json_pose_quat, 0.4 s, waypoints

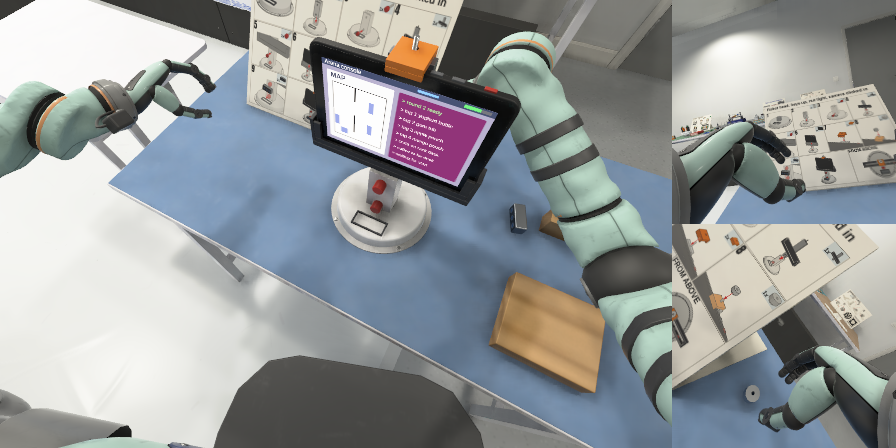R 655 -141 97, 1 0 -100, 100 -5 1, 45, tips 13 11 105, 18 68 105, 3 68 105. L 552 298 194, 35 -61 -71, -91 -7 -40, 32, tips 12 -17 104, 17 -61 105, 4 -61 105. Base. Camera 176 14 534, 46 10 -88, 15 -99 -3
{"right": {"position": [0.655, -0.141, 0.097], "rotation": [0.001, 0.726, 0.688, 0.004], "gripper": 0.045, "thumb": [0.013, 0.011, 0.105], "index": [0.018, 0.068, 0.105], "middle": [0.003, 0.068, 0.105]}, "left": {"position": [0.552, 0.298, 0.194], "rotation": [0.084, 0.628, -0.678, 0.372], "gripper": 0.032, "thumb": [0.012, -0.017, 0.104], "index": [0.017, -0.061, 0.105], "middle": [0.004, -0.061, 0.105]}, "base": [0.000, 0.000, 0.000]}

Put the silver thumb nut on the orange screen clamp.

{"right": {"position": [0.675, -0.140, 0.012], "rotation": [-0.002, 0.726, 0.688, -0.003], "gripper": 0.046, "thumb": [0.013, 0.010, 0.105]}, "left": {"position": [0.551, 0.298, 0.192], "index": [0.017, -0.062, 0.104]}}
